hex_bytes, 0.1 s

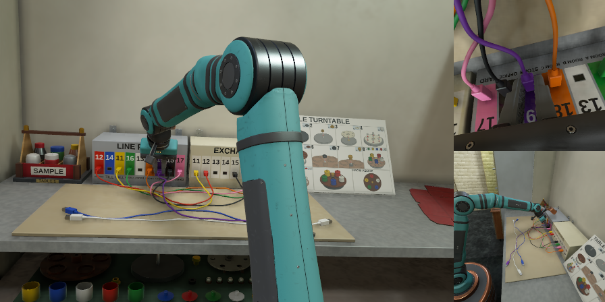R -201 315 1233, -6 82 57, -100 0 -10, 14. Camera 381, 1 19 98, 100 -6 0

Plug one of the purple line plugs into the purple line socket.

7EC80180A800800800FFF
